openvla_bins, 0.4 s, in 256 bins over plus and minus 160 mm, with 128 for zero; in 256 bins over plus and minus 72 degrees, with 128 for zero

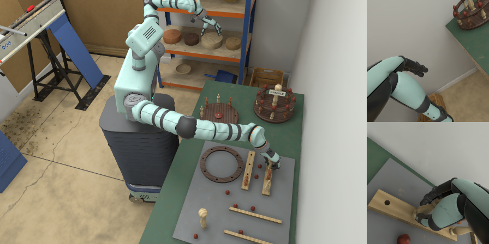R 393 195 1231, 8 66 75, 81 40 -44, 12, tips 13 28 104, 20 53 105, 5 52 104. L 161 -514 1593, 8 66 75, -99 -3 13, 81, tips 13 10 103, 18 -89 104, 3 -90 105. Base. Camera 2014, -8 -66 -75

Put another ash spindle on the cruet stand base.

126 116 114 128 128 128 0 128 129 128 128 126 128 128 126 128 128 128 128 128 128 128 255 128 128 128 128 128 128 128 128 128 128 128 128
